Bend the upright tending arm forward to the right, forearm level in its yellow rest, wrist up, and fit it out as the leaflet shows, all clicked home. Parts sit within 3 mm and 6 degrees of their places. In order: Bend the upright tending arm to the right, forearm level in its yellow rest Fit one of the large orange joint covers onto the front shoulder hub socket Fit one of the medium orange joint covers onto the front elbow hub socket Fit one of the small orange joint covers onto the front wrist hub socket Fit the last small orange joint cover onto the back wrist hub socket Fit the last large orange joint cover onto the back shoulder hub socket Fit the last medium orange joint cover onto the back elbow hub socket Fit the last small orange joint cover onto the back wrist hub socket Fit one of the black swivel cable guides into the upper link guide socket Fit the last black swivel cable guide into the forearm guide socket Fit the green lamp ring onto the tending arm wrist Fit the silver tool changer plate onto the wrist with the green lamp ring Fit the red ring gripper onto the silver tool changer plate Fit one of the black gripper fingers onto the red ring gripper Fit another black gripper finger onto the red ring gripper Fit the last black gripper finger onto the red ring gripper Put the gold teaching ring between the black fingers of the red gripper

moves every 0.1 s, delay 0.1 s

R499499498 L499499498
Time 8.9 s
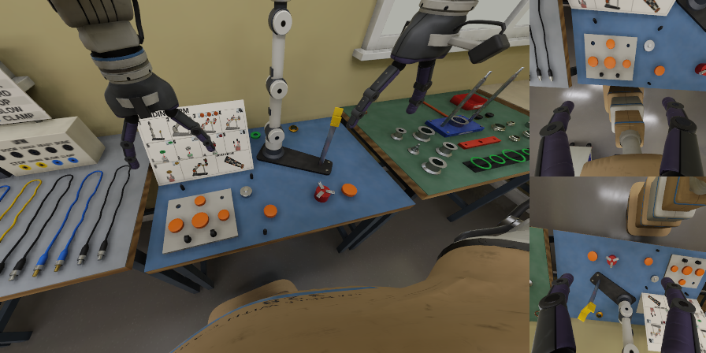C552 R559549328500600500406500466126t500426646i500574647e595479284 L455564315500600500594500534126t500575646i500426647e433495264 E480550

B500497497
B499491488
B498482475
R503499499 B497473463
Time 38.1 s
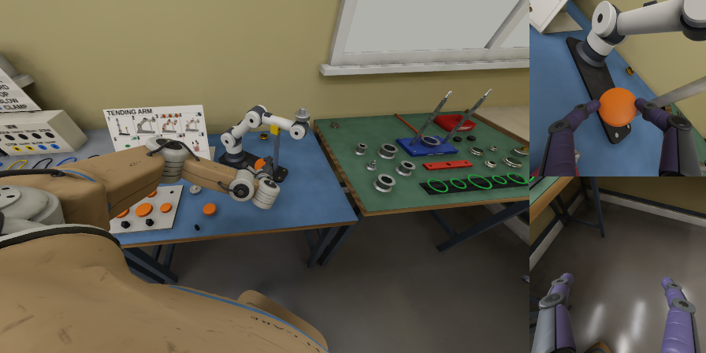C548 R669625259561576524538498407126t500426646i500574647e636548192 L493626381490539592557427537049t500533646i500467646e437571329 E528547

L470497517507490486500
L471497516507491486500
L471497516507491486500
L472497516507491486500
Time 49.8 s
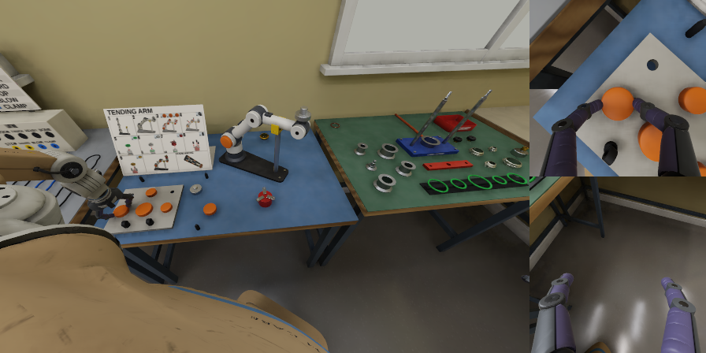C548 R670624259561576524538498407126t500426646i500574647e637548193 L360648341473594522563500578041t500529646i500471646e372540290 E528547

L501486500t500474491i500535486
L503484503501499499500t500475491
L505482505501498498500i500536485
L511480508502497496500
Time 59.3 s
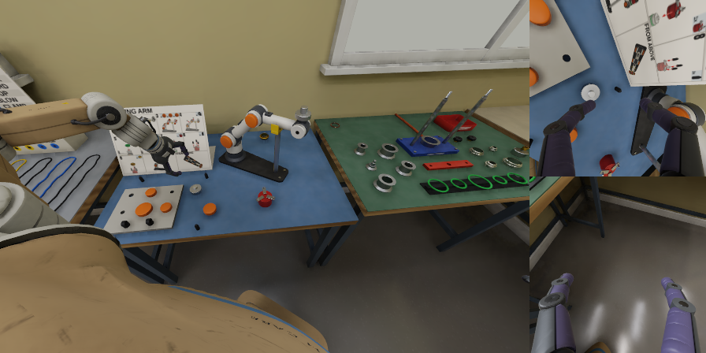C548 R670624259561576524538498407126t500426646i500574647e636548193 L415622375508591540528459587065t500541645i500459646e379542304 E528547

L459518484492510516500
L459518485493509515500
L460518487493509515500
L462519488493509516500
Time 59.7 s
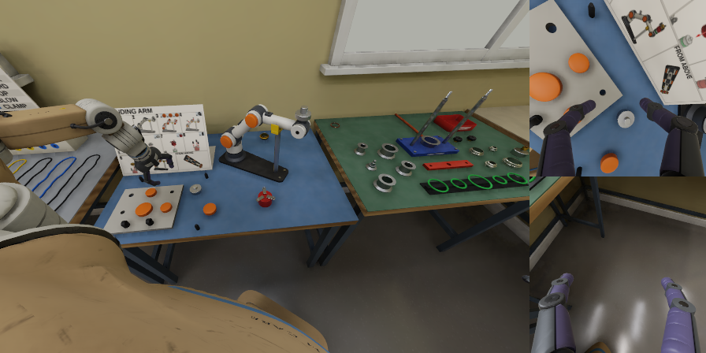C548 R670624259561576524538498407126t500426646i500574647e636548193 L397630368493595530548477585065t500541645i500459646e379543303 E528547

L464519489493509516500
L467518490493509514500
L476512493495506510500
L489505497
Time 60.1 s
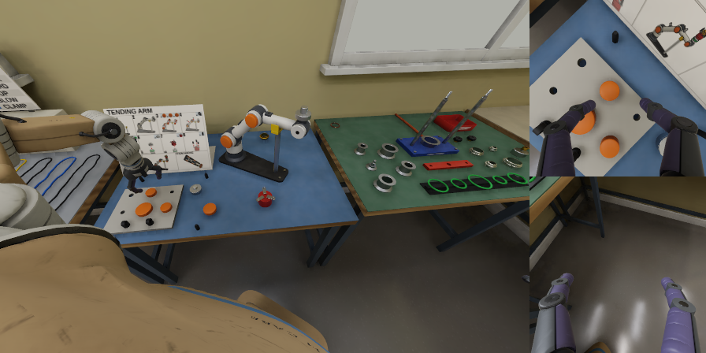C548 R670624259561576524538498407126t500426646i500574647e636548193 L381639364476595521562498579065t500541645i500459646e381545306 E528547

L498500498500501502500
L500498499
hold
hold
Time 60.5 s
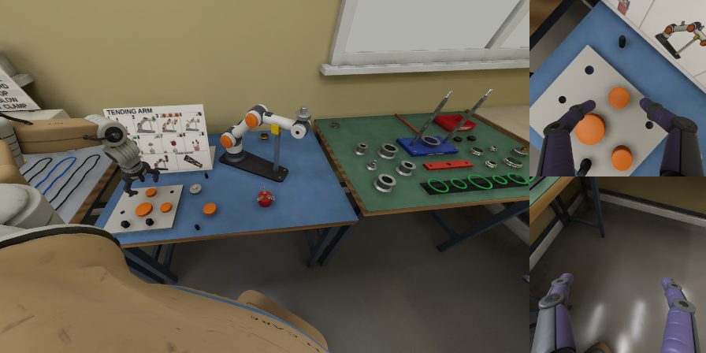C548 R670624259561576524538498407126t500426646i500574647e636548193 L380640364473594521563500578065t500541645i500459646e381545306 E528547

L499507500t500497500i500504500
L498515500t500489499i500516498
L498517501t500496500i500506500
L498515501t500487499i500518497
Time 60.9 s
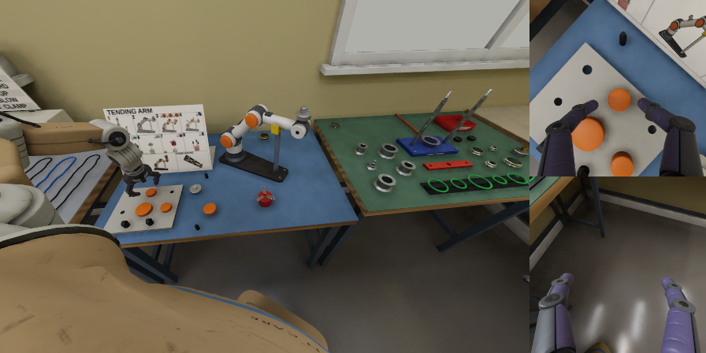C548 R670624259561576524538498407126t500426646i500574647e636548193 L379645364473594521563500578048t500533645i500469646e383547308 E528547

L499512500t500503501i500495501
L500507500
L499503499
hold
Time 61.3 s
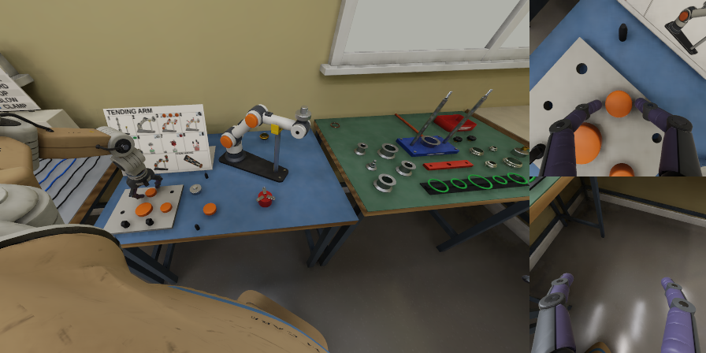C548 R670624259561576524538498407126t500426646i500574647e636548192 L379649365473594521563500578053t500536646i500466647e384549309 E528547

hold
hold
L501498499t500495500i500505500
L502499499501499500500
Lt500495500i500505500
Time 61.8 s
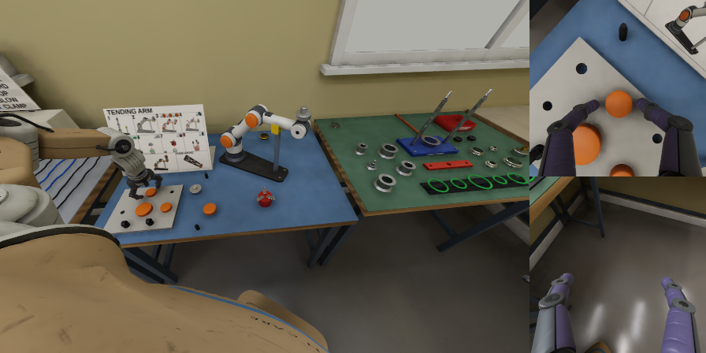C548 R670624259561576524538498407126t500426646i500574647e636548193 L379650365473594522562500578049t500533646i500467647e384549309 E528547

Lt500495500i500505500
L500498499t500495500i500505500
Lt500495500i500505500
Lt500495500i500505500
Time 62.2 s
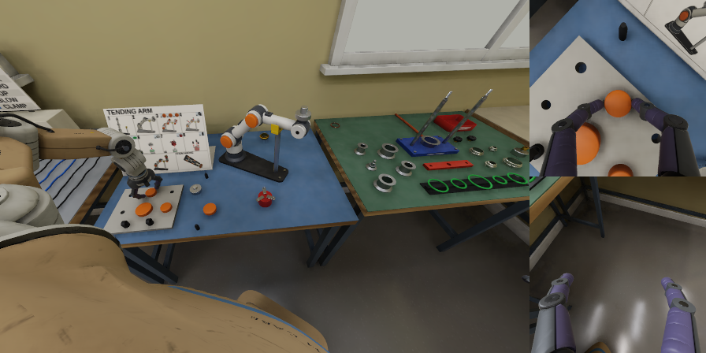C548 R670624259561576524538498407126t500426646i500574647e636548193 L379650365473594522562500578038t500527646i500472647e384549309 E528547

Lt500495500i500505500
Lt500499500i500502500
L500498499t500491497i500514496
L500494499t500482493i500527489
L500489499t500476490i500535484
L501487499
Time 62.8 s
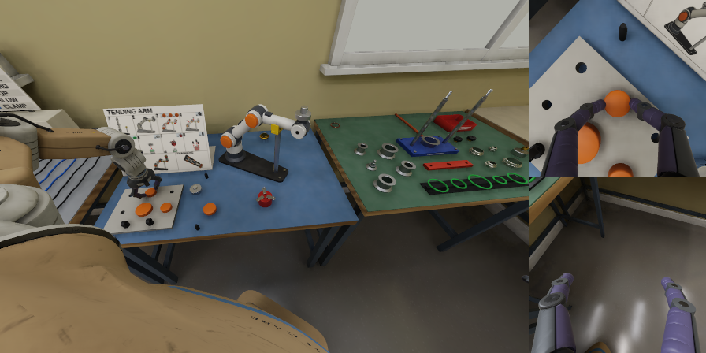C548 R670624259561576524538498407126t500426646i500574647e636548192 L379648365473594522562500578032t500524646i500475646e384548308 E528547

L502487501502500500500t500476491i500534485
L507490505505499500500
L513493508508498499500
L520494513510497498500
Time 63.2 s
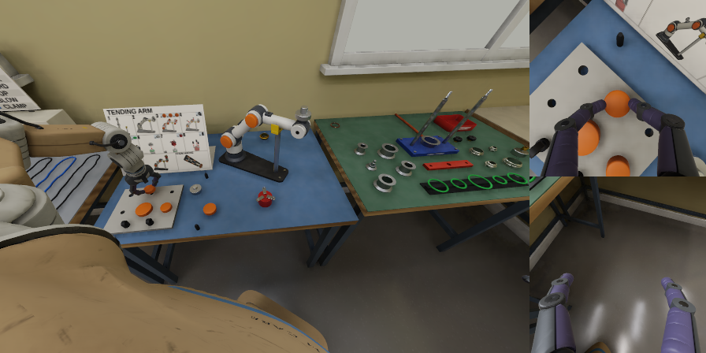C548 R670624259561576524538498407126t500426646i500574647e636548193 L381644366473593526561496579031t500524646i500475646e382547307 E528547

L526494516512496497500
L534494519514495496500
L541493521515495495500
L547491521515495493500
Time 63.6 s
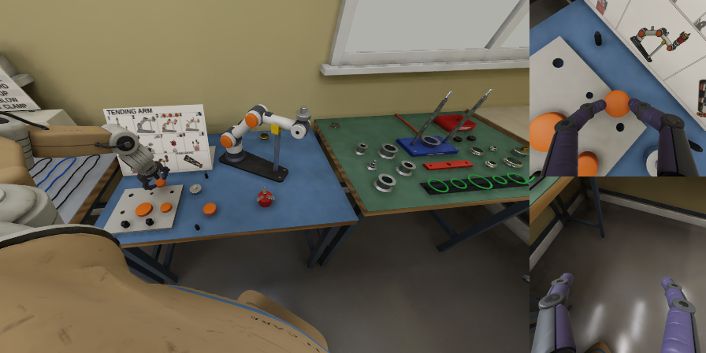C548 R670624259561576524538498407126t500426646i500574647e636548193 L394642375475588541556478580031t500524646i500475646e385548310 E528547

L548490519515495492500
L549488516515495490500
L551487514514495489500
L552486512513495488500e518504515
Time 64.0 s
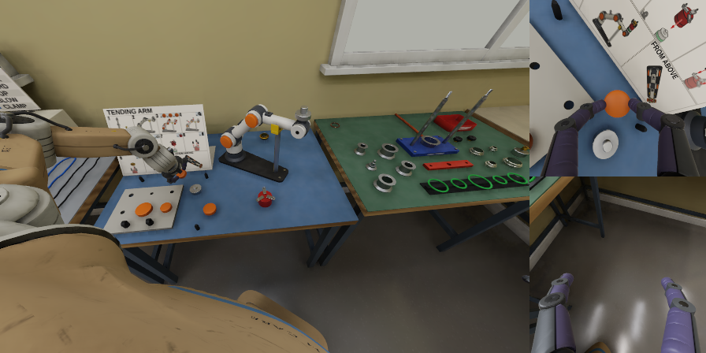C548 R670624259561576524538498407126t500426646i500574647e636548192 L415637383483580558545454577031t500524646i500475646e389551315 E528547

L551486510512495488500e518504515
L550484508511496488500
L551484505511496487500
L552482503510496485500
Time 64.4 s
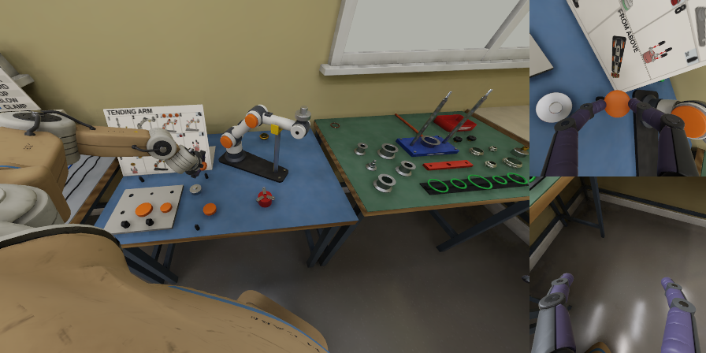C548 R670624259561576524538498407126t500426646i500574647e636548192 L437632388491571570530435570031t500524646i500475646e397553320 E528547

L551481502509496485500
L550480500509496485500
L550480498508496484500
L551478496507496483500
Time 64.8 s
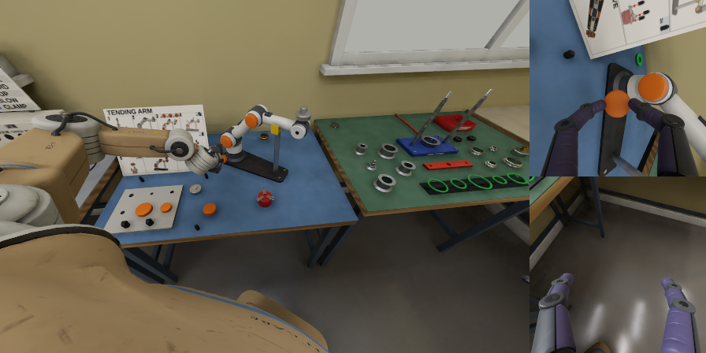C548 R670624259561576524538498407126t500426646i500574647e636548192 L459624389502562578509422562031t500524646i500475646e405557325 E528547

L550477494507496483500
L548477492506496482500e525507509
L546477491505496482500
L546475489505496481500
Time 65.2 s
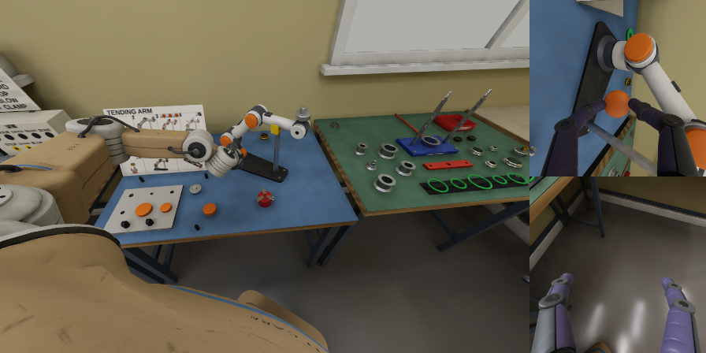C548 R670624259561576524538498407126t500426646i500574647e636548192 L481614387512553584484418554031t500524646i500475646e415560328 E528547

L542476487504496482500
L540476486503497481500
L538477485503497481500
L537475483503496481500
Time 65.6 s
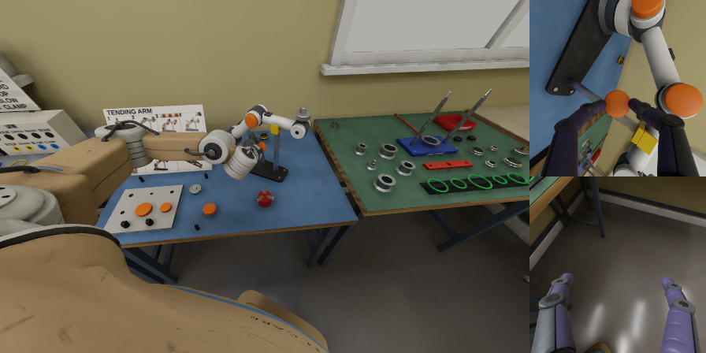C548 R669624259561576524538498407126t500426646i500574647e636548192 L500604382520544587458423549031t500524646i500475646e425564330 E528547

L534475482502496481500
L532476482502497481500
L530476482502497482500
L526477483501497483500
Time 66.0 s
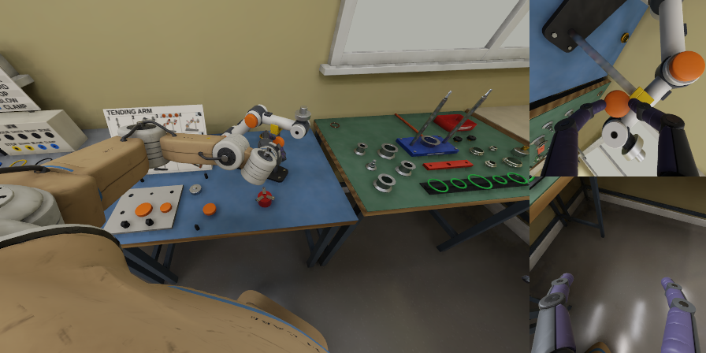C548 R669624259561576524538498407126t500426646i500574647e636548192 L515594375526535590436437543031t500524646i500475646e435564332 E528547

L521481485500498484500
L512488490500499490500
L503495496
hold
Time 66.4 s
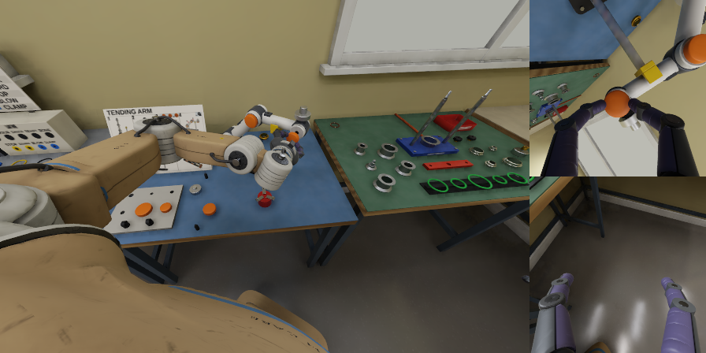C548 R669624259561576524538498407126t500426646i500574647e636548192 L523588370529530591424449541031t500524646i500475646e440562332 E528547

hold
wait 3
L497499500
hold
hold
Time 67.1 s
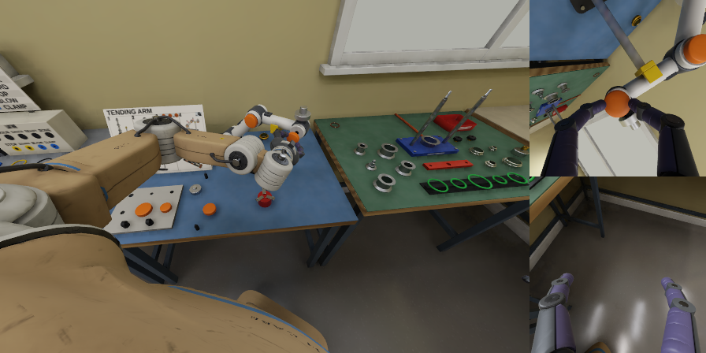C548 R669624259561576524538498407126t500426646i500574647e636548192 L522588370529530591424449541031t500524646i500475646e440562332 E528547

hold
L502498506502499499500
L505498511
L506498511502499499500
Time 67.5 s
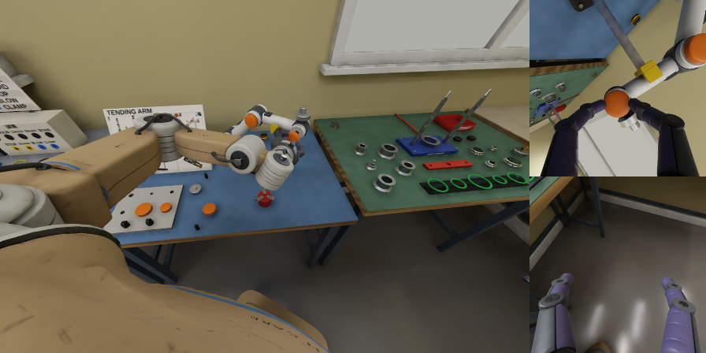C548 R669624259561576524538498407126t500426646i500574647e636548192 L524588372529528592424449540031t500524646i500475646e442559333 E528547

L503499508
L502499506
L502498505
hold
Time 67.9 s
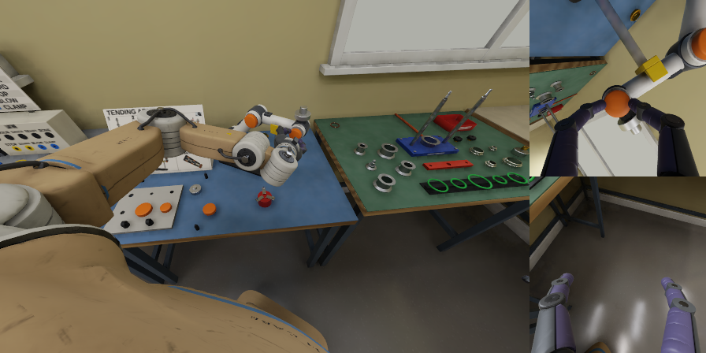C548 R669624259561576524538498407126t500426646i500574647e636548192 L526588376528527592423449539031t500524646i500475646e444557333 E528547

hold
hold
L500499503
L502499506
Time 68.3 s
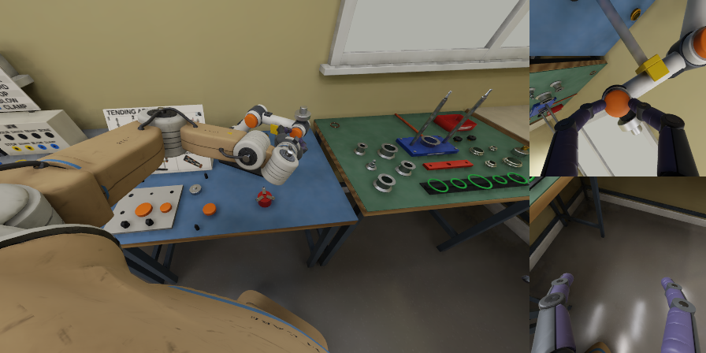C548 R669624259561576524538498407126t500426646i500574647e636548192 L526588376528527592423449539031t500523646i500475646e444557333 E528547

L501498505
L500498502
hold
hold
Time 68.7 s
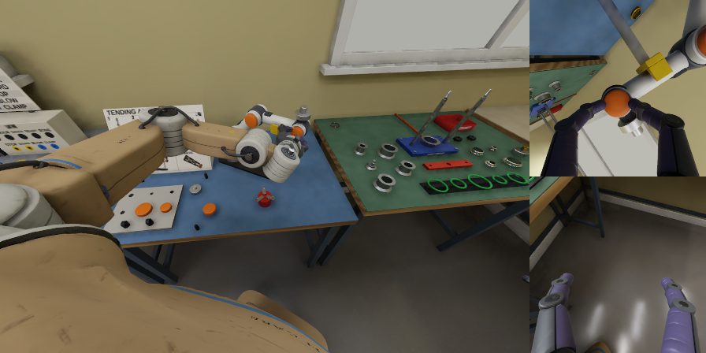C548 R669624259561576524538498407126t500426646i500574647e636548192 L527588378528527592423449539031t500523646i500475646e445557333 E528547

L498498499
L497498498
hold
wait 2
R492491503500498501500t500512500i500488500 Lt500488496i500519494
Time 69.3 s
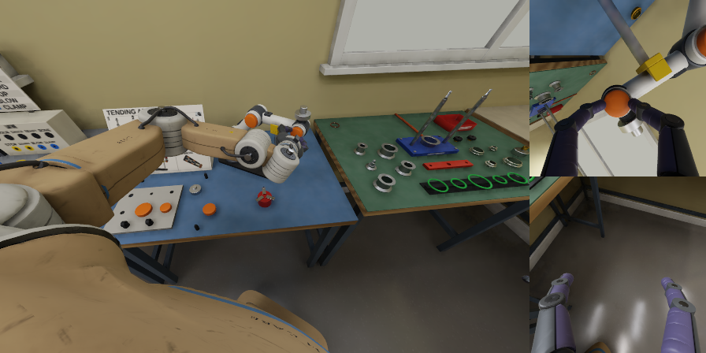C548 R669624259561576524538498407126t500426646i500574647e636548192 L526588377529527592423449539031t500523646i500475646e445557333 E528547

R484486509500496502500 Lt500501500i500501500
R474494520499491504500t500511500i500489500 Lt500502500i500498500
R466505531499487506500t500507499i500490499 L498499498t500504500i500496500
R463512534499486507500t500506500i500489500 L497498495t500511500i500491500
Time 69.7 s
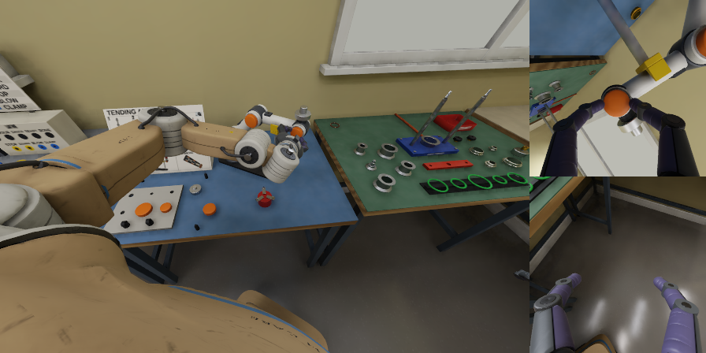C548 R659623268553579530549500413105t500439646i500560647e636548197 L526588377528527592423449539037t500526646i500472647e445557333 E528547

R461514535499485506500t500506500i500489500 L495498491t500511500i500489499
R460514535499484505500t500506500i500488500 L494498489i500493500
R459514532498483505500t500507500i500489500 L494498489
R457514531498482505500t500507500i500489500 L494498488
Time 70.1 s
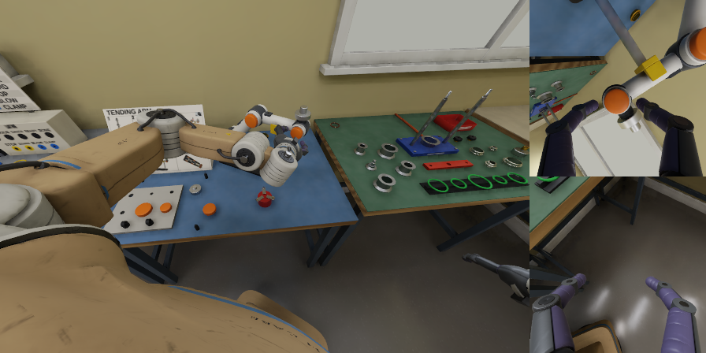C548 R643630282538584538568503426083t500447646i500546647e635552207 L525588373529527592423449539056t500536646i500463646e443559333 E528547

R456512530499483504500t500508500i500490500 L491498487500501502500i500501500
R456510528499483503500t500508500i500495500e492506528 L487501488500502507500
R453509528498482503500t500508500i500496500 L483504489500504511500
R453507526498481502500t500508500 L482506492500505515500
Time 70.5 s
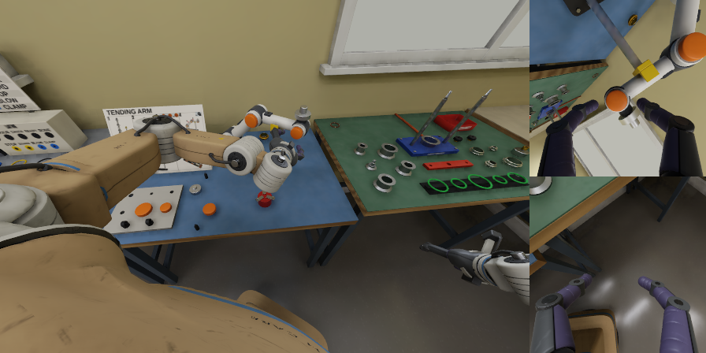C548 R623636295523587544584505446065t500456646i500538647e631554219 L520588368529530591430443542056t500536646i500464646e438563332 E528547

R451505524498481501500t500503500 L481508496501506517500
R452503520497481500500t500504499i500489498 L482510499501506518500
R451501518497480500500t500503500i500499500 L484510501500506518500
R451499515497481500500t500507499i500491498 L485510503500506518500
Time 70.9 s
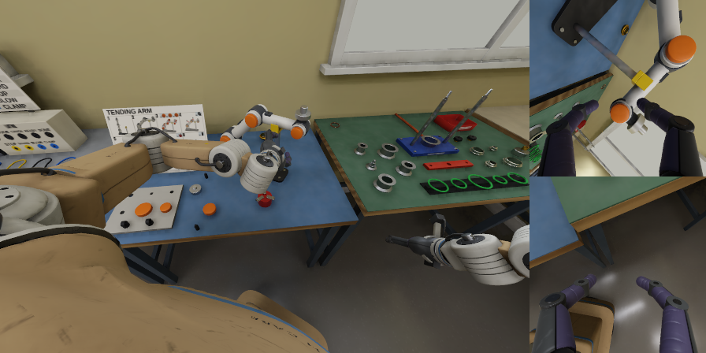C549 R602638305510589545596503472053t500462646i500532646e626556231 L513593367528538588451427547056t500536646i500464646e431571328 E528547

R452499512497481500500t500502500i500504500 L485509504500506518500
R452499509497481499500i500504500 L486509504500506518500
R454499507497482499500 L486510505501506518500
R458500504498483500500i500503501 L486511505501506518500
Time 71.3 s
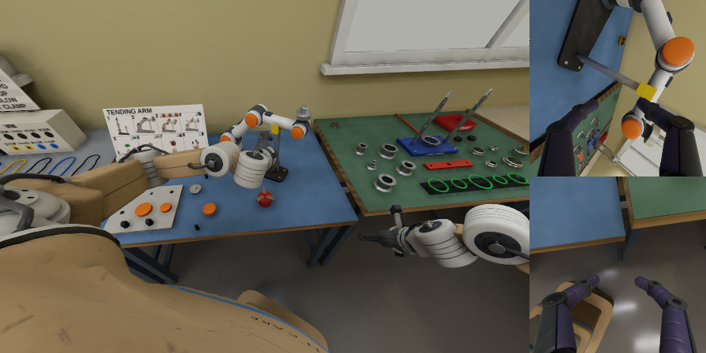C549 R582638309499591542600501500054t500464646i500535646e618557243 L507598370525545586477417550056t500536646i500464646e426579323 E528547

R466501502498486500500 L486511505501506518500
R480501500499492500500 L487511505500506519500
L487511505500506518500
L487512504500506518500
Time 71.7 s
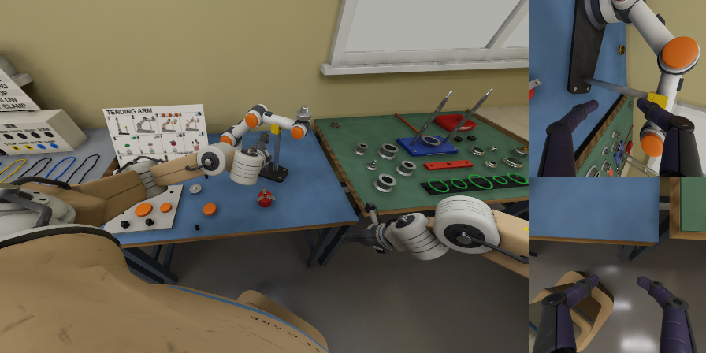C549 R572639310494592540599501513056t500464646i500536647e614557247 L501604372520551583505414551056t500536646i500464646e425585319 E528547

L486512505501506519500
L487512505500506518500
L487513505500506518500
L487514505500506518500
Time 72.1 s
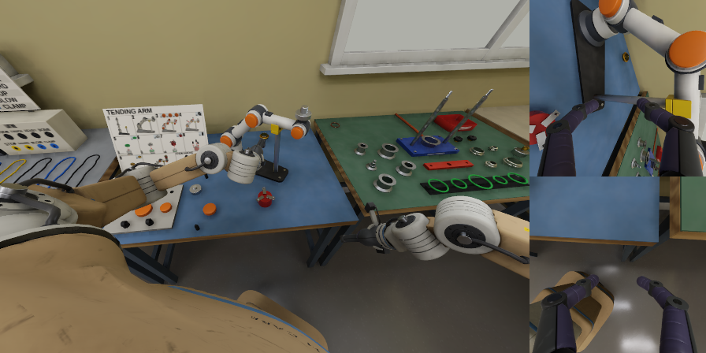C549 R572639310494591540599501513056t500464646i500536647e614557246 L495611375513556582533420549056t500536646i500464646e424587317 E528547

L486513505500506518500
L487513505500506518500
L486514505500506519500
L487514505500506518500
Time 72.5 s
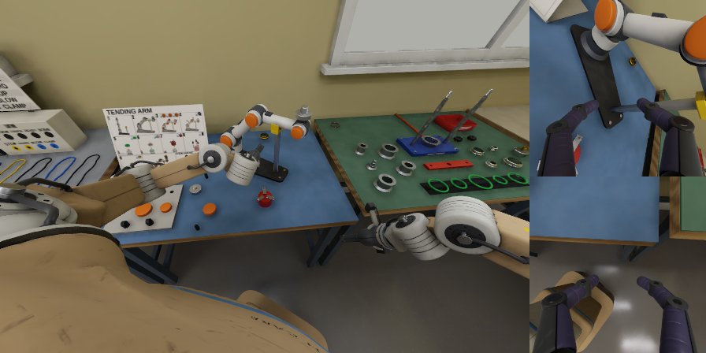C549 R572639310494591540599501513056t500464646i500536647e614557246 L489617378505558581559433545056t500536646i500464646e423585318 E528547

L487514504500506517500
L487514505500506518500
L486515505500506519500
L487515505500506518500
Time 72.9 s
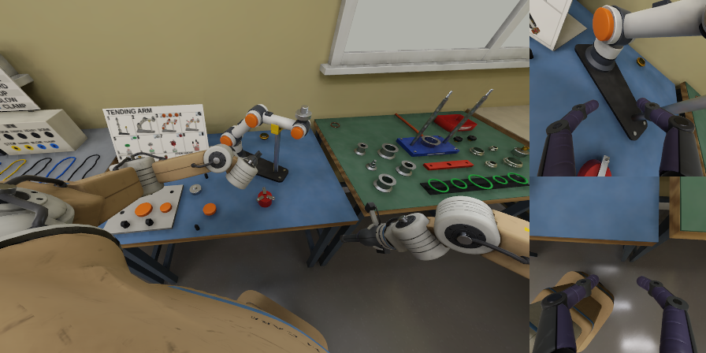C549 R572639310494591540599501513056t500464646i500536647e614557246 L483624380496558581578451538056t500536646i500464646e423580322 E528547

L487515505500506518500
L487515505500506518500
L487515504500506518500
L487515504499506518500
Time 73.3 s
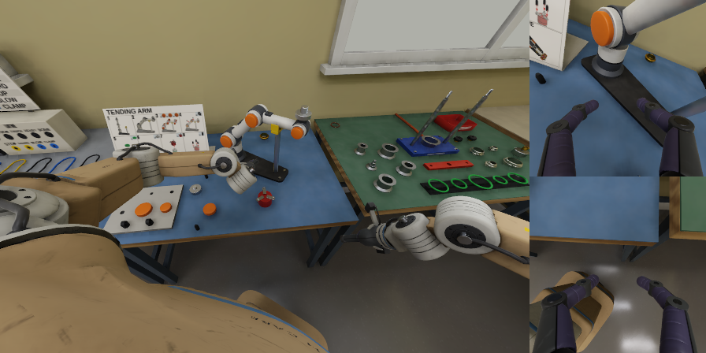C549 R572639310494591540599501513056t500464646i500536647e614557246 L477632383488556582592474530056t500536646i500464646e426575325 E528547

L487515505499506518500
L488515505500506517500
L489513504500505516500
L493507502500503510500
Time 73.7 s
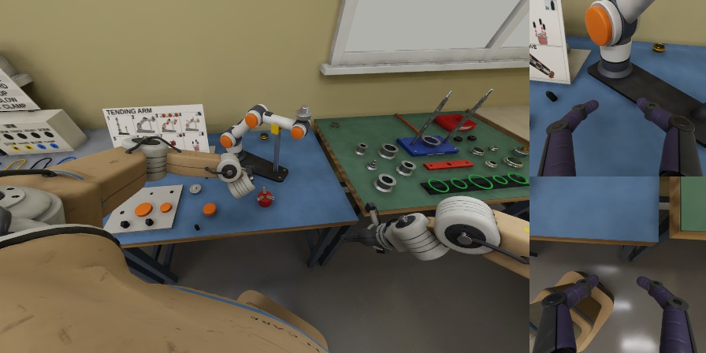C549 R572639310494591540599501513056t500464646i500536647e614557246 L472639385482552583597499522056t500536646i500464646e430572328 E528547

L497502499
hold
hold
hold
hold
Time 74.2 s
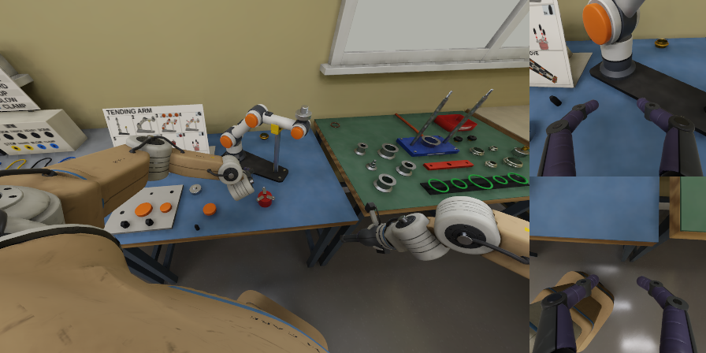C549 R572639310494591540599501513056t500464646i500536647e614557246 L471640386481552583598502521056t500536646i500464646e431572328 E528547

R501499498 L501497498
hold
R501499499 L501498498
hold
hold
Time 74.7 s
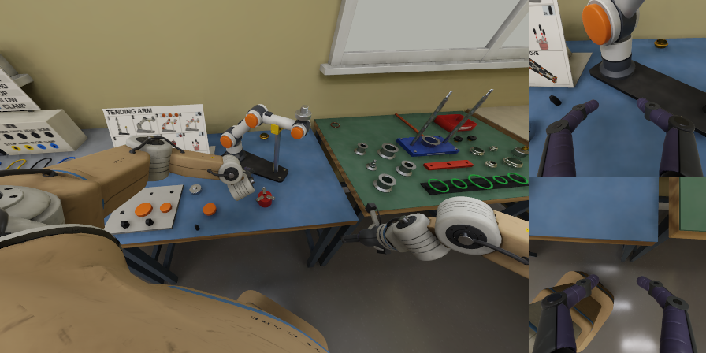C549 R573639310494591540599501513056t500464646i500536647e615557246 L471640385481552583598502521056t500536646i500464646e431572328 E528547

hold
R500496498 L500495499
R500490498e499490501 L500488499e507488502
R500481499e499482501 L500480499e510477503
R500475499e498478500 L501474499e510472503
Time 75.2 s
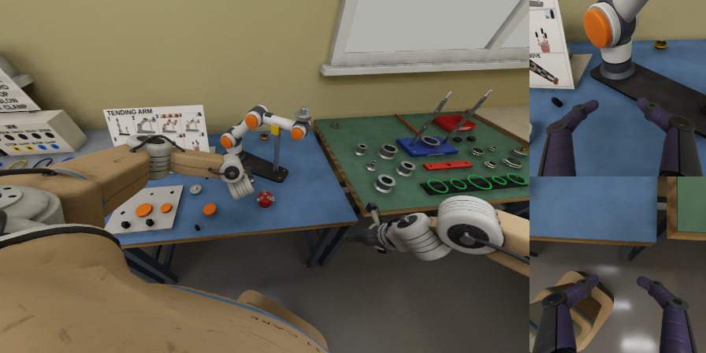C549 R573638310494591540599501513056t500464646i500536647e615556246 L471638386481551584598501521056t500536646i500464646e432571328 E528547

R500476498e499478500 L500475498e510474502
R500477499e499480500 L500477498e510474502
R499483499e498483500 L500483499e512474502
L500492498e511484502
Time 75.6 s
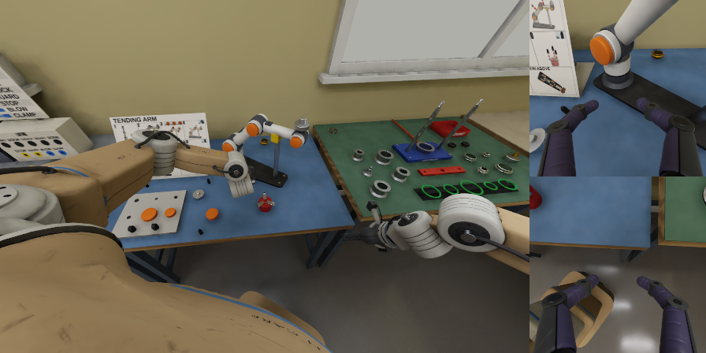C549 R573639310494591540599501513056t500464646i500536647e615557246 L471639386481552584598502521056t500536646i500464646e436569330 E528547

hold
hold
R500497499
hold
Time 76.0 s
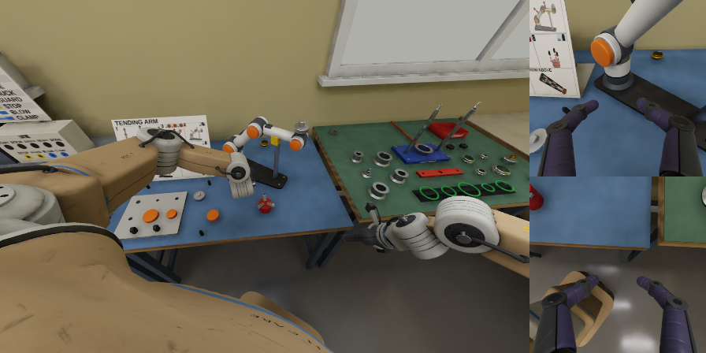C549 R573639310494591540599501513056t500464646i500536647e615557246 L471640386481552583598502521056t500536646i500464646e437568330 E528547

hold
B501499503
B502498509
B503498515
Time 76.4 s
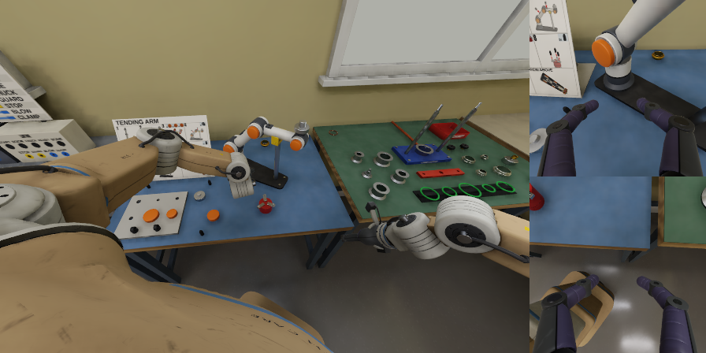C549 R573639311494591540599501513056t500464646i500536647e615557247 L471639386481552583598502521056t500536646i500464646e437568330 E528547

B504497521
B505496528
B507495534
B508494540
